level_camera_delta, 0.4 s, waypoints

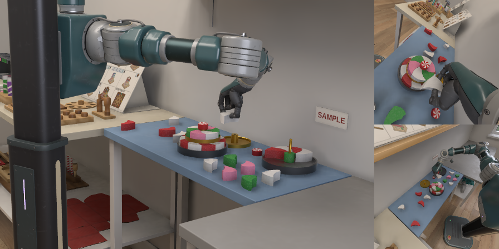R 141 386 1635, -4 100 -1, -49 -1 87, 13, tips 18 27 107, 17 65 108, 7 45 63, -10 42 56, -22 41 51. Base. Camera 1307, 1 24 97, 100 -3 0

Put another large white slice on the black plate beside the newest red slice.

R607517424499524500487t500507497i502491496m500500500r500500500l501499500 B500500500
